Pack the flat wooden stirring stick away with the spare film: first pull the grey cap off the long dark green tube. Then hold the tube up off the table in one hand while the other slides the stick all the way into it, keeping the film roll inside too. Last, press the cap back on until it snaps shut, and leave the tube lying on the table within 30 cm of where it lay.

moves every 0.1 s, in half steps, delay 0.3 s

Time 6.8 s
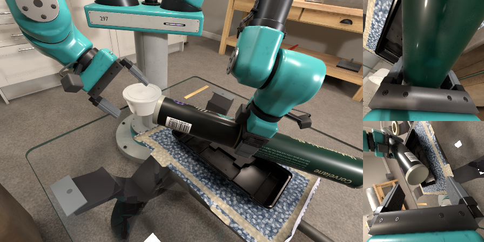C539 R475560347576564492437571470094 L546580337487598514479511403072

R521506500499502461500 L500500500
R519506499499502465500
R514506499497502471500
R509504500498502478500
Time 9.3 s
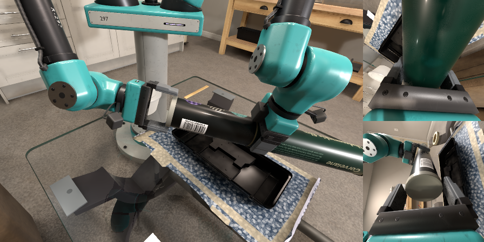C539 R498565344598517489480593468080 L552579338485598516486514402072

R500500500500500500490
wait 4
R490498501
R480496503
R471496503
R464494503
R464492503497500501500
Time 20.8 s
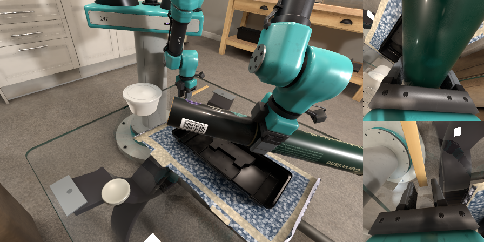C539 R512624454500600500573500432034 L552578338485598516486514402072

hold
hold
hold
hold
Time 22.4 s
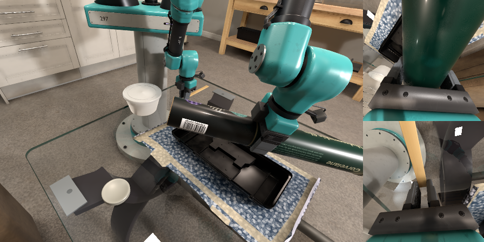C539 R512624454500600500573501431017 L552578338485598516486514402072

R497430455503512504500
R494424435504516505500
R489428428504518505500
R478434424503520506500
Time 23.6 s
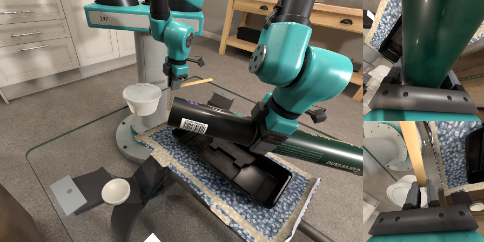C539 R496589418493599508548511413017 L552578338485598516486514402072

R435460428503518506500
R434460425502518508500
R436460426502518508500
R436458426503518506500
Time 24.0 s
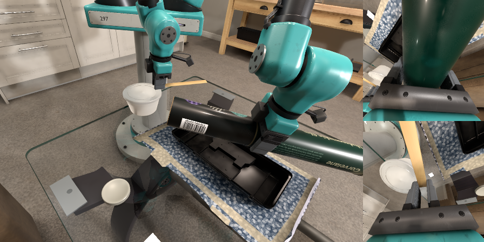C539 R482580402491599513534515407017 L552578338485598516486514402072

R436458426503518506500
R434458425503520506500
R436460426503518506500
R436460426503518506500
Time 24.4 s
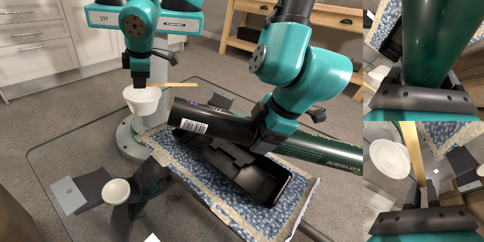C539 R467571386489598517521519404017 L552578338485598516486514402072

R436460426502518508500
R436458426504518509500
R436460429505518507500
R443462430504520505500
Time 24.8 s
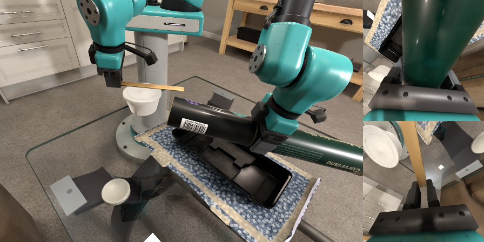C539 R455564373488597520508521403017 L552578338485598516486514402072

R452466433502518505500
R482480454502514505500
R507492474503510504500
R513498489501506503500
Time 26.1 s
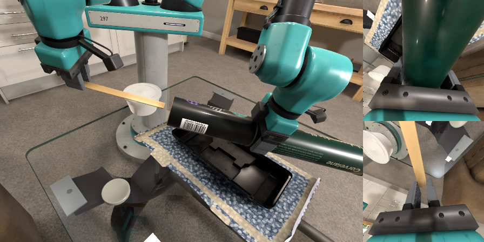C539 R443552350486595527484525405017 L552578338485598516486514402072

R577518492498504487500
R575520493496506475500
R567518493495508468500
R562518495494510465500
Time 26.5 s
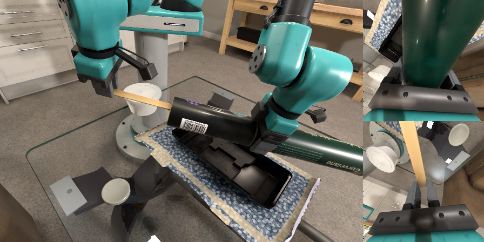C539 R461555348487595528484526405017 L552578338485598516486514402072

R553516495494510465500
R544516494494510465500
R536514497494510465500
R535512499492510464500
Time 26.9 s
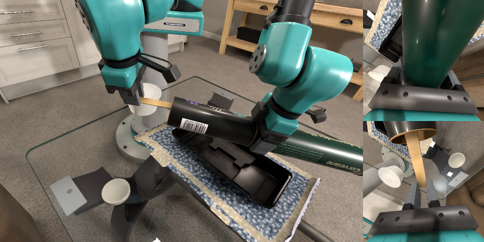C539 R477560347509596525484526405017 L552578338485598516486514402072

R533512498492510464500
R531512497494510465500
R533512498494508465500
R534510496494508465500
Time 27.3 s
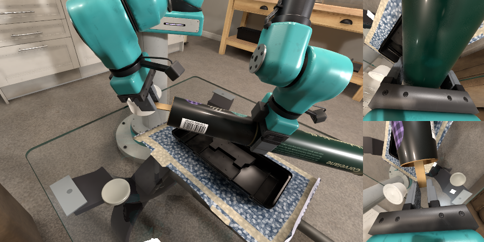C539 R484563346532593520484526405017 L552578338485598516486514402072

R531510497496508466500
R530510498496508470500
R524506497496506477500
R517504498498504483510
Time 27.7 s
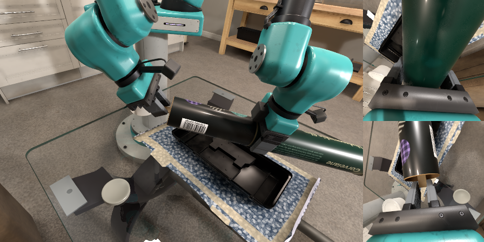C539 R493566346558580512484525405017 L552578338485598516486514402072

R507502499500502491505
hold
hold
hold
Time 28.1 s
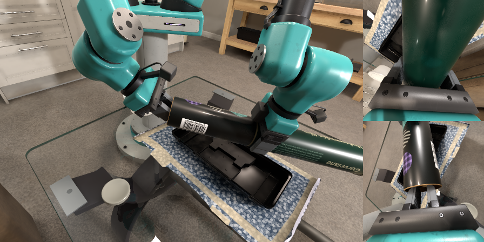C539 R498567345572569507484525405017 L552578338485598516486514402072

hold
R480496503
R460492506500500500540
R440490506501502503540
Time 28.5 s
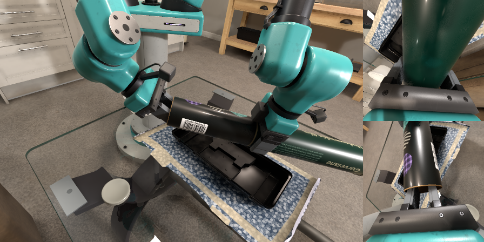C539 R498567345573568507484526405022 L552578338485598516486514402072

R430494507500504509540
R418500503501508519540
R416512500504512527540
R425532482503514531540
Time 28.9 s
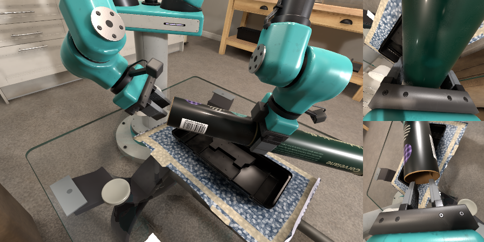C539 R493566346572569507484526405026 L552578338485598516486514402072

R445550463504514534536
R462564452503514536500
R467572443503516536500
R472576439503516536500
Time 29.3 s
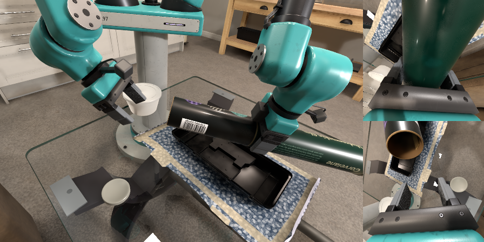C539 R475567346562579503473524407062 L552578338485598516486514402072

R476578439501514535500
R480584446501514535500
R481588455501516535500
R487586470502516533500
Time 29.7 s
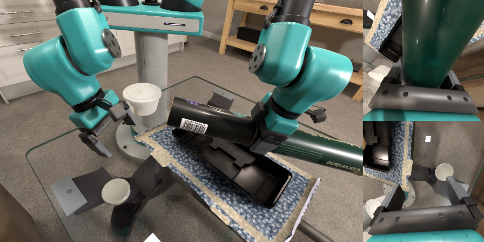C539 R466581335540592500458519411094 L552578338485598516486514402072

R491580484502514530500
R495564493501510523500
R497544496500506516500
R501522498
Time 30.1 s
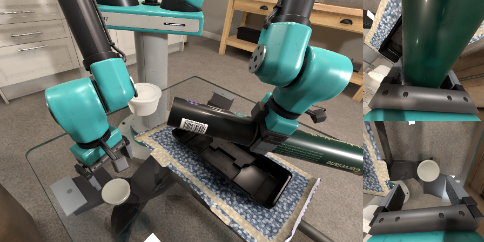C539 R461599325516599500446508416094 L552578338485598516486514402072

R502508501498500504500
hold
hold
R500518500
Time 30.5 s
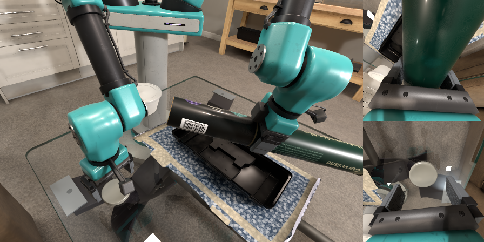C539 R460611323500600500440501420094 L552578338485598516486514402072

R499536502
R501546503
R502544501
R500540500
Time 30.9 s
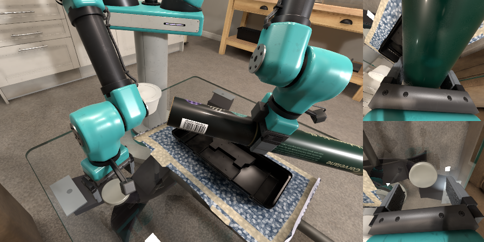C539 R460611323500600499440499420094 L552578338485598516486514402072

R498530499
R500518500
R500506500
hold
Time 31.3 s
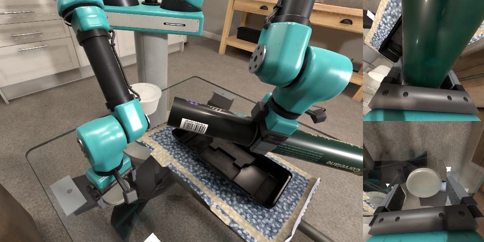C539 R460621323500600500440500420094 L552578338485598516486514402072

R500500500501500498460
R500500500501500498460
R500500500500500500460
R500500500500500500460
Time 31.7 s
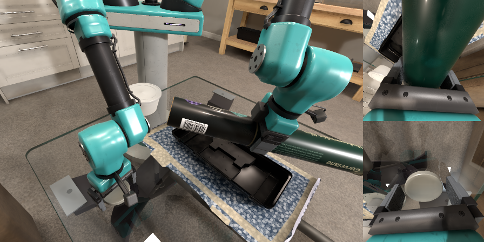C539 R460624323500600500440500420094 L552578338485598516486514402072

R500500500500500500460
R500500500500500500490
R500500500500500500490
R500500500500500500490
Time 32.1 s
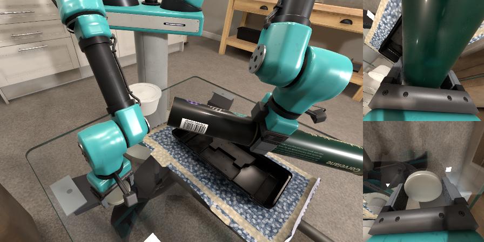C539 R460624323501600500440500420076 L552578338485598516486514402072

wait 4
R500478500
R502456501500502500500
R504430505502504492500
R507416513504506484500
R510416519506510476500
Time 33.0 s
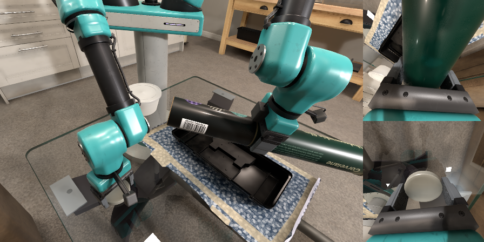C539 R460623323500600500440500420076 L552578338485598516486514402072

R515428527508514468500
R517440527510514465500
R516448525509514466500
R515454527508514465500
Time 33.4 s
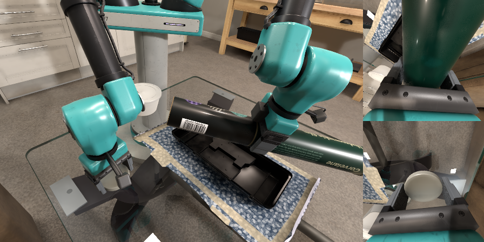C539 R461608325508600501437506422076 L552578338485598516486514402072

R515452527508514464500
R515452527508514464500
R516450525508514464500
R516450525508514464500
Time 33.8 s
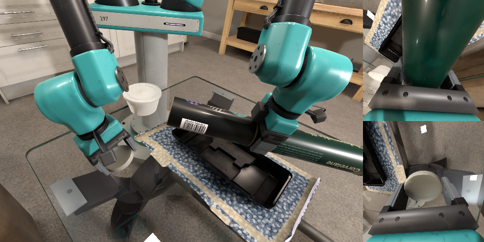C539 R465595332536593505433529431076 L552578338485598516486514402072

R514452524509514466500
R516452525508514464500
R518452521508514464500
R517454519508514464500
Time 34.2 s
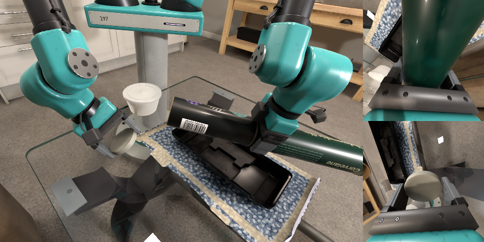C539 R468584337559581505437550441076 L552578338485598516486514402072

R520454518508514464500
R520460518508514464500
R525464513508514465500
R528468511507514463500
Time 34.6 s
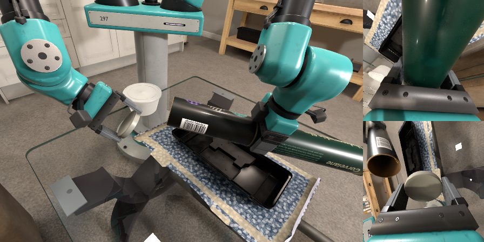C539 R472574342578563502446568451076 L552578338485598516486514402072

R532472508507514463500
R534480505508514465500
R537486500507514470500
R531492497505510478500
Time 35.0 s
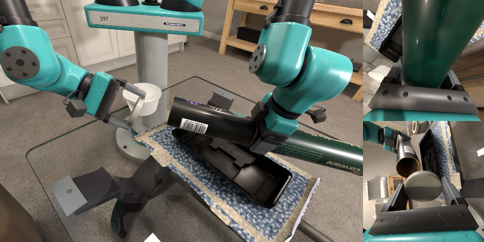C539 R476567345590544497459581459076 L552578338485598516486514402072

R520498497501506485500
R510500499500504491500
hold
hold
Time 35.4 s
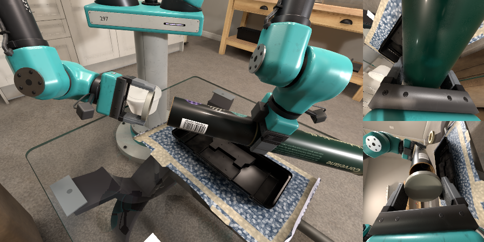C539 R485563346597521489476592467076 L552578338485598516486514402072

R500500500
R503500499
R512502502500502500500
R523506504499504497500
R528508504497510496500
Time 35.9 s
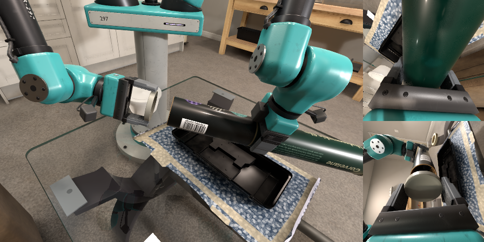C539 R486563345598517487479592468076 L552578338485598516486514402072

R529508502496516495500
R525504500497516494500
R521504500498512495500
R514502499
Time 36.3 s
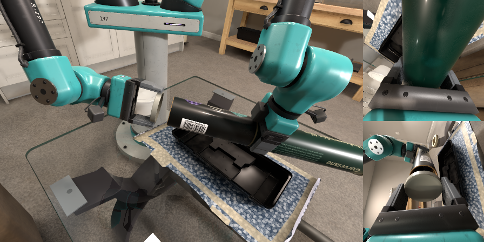C539 R489563346598516485480593468076 L552578338485598516486514402072

R513502498
R508500493
R505498491
R502498492501496503500
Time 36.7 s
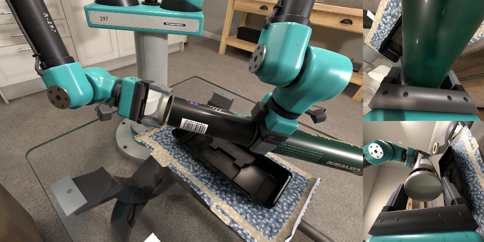C539 R495564346596512475480593468076 L552578338485598516486514402072

R503498495503490504500
R506500497503486504500
R508502498502486505500
R509502500502488505500
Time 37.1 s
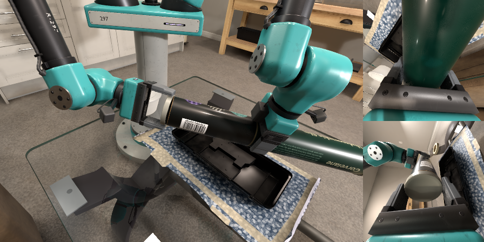C539 R496564345596513475480593468076 L552578338485598516486514402072

R506500501503490504500
R506502501
R504502502
hold
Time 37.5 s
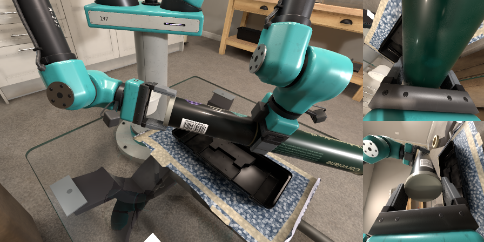C539 R498564344598517486480592468076 L552578338485598516486514402072

hold
hold
R507502499
R514502499
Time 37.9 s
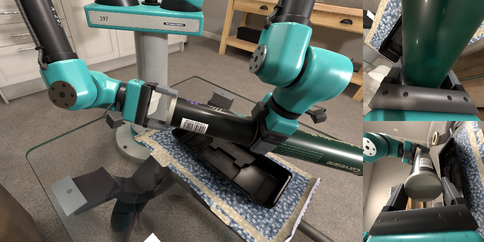C539 R498565344598517488480593468076 L552578338485598516486514402072

R519504499
R521504500
R523504499
R526504498
hold
